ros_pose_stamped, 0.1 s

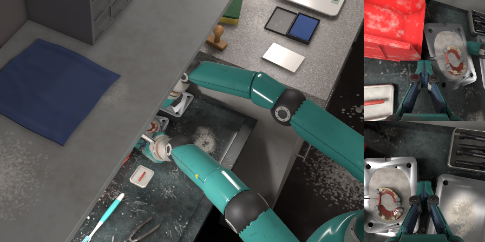R 779 -260 26, 47 12 -87, 19 -98 -3, 0. L 732 -140 24, 63 -30 -72, -8 -94 32, 0. Camera 275 735 1418, 22 -57 -79, -90 -44 6
right_pose: {position: {x: 0.7791, y: -0.2596, z: 0.0261}, orientation: {x: -0.964, y: -0.089, z: -0.249, w: 0.038}}
right_gripper: {position: 0.0000}
left_pose: {position: {x: 0.7318, y: -0.1398, z: 0.0238}, orientation: {x: 0.927, y: 0.016, z: 0.335, w: 0.167}}
left_gripper: {position: 0.0000}

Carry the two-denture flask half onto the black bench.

right_pose: {position: {x: 0.7767, y: -0.2488, z: 0.0275}, orientation: {x: -0.964, y: -0.090, z: -0.247, w: 0.040}}
left_pose: {position: {x: 0.7329, y: -0.1490, z: 0.0253}, orientation: {x: 0.927, y: 0.015, z: 0.335, w: 0.169}}
left_gripper: {position: 0.0001}
